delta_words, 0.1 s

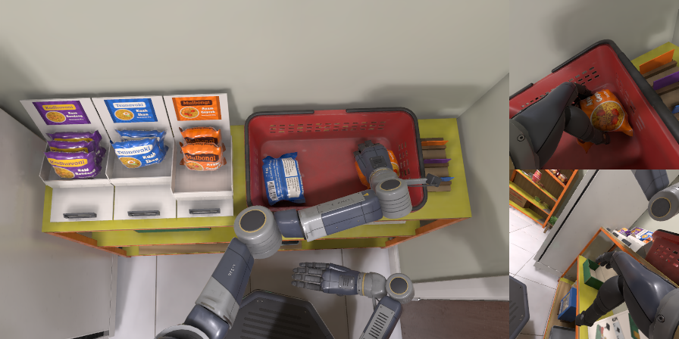R 165 1335 34, -49 87 8, -86 -50 12, 96, tips 16 -18 120, 21 111 121, 4 112 123, -12 112 119, -28 110 98. L 316 1175 326, 12 99 5, 17 3 -99, 75, tips 16 1 126, 20 -90 125, 4 -88 126, -13 -88 121, -28 -90 109. Base. Camera 2061, 0 96 26, 100 0 0

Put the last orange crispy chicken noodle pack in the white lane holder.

R right 0 tipaway 0t499499500i500500500m500500500r500500500l500500500 L up 7 close 16t499487501i500508500m500502499r500504500l500504500
